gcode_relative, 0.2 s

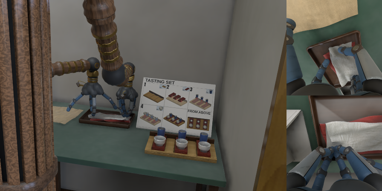R 753 -226 29, 0 0 -100, 71 70 0, 0, tips 0 -8 179, 11 0 180, 0 7 181, -11 0 180. L 688 -33 50, 1 0 -100, 89 46 1, 49, tips 0 30 179, 139 0 161, 0 -39 180, -139 0 161. Base. Camera -776 -558 617, 95 14 -28, 17 -98 6

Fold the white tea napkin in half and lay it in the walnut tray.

T2 G91 G1 X0.0 Y0.0 Z0.0 A0.0 B0.0 C0.0 S43.5
T2 M100 (middle) 0.0 1.6 -0.3
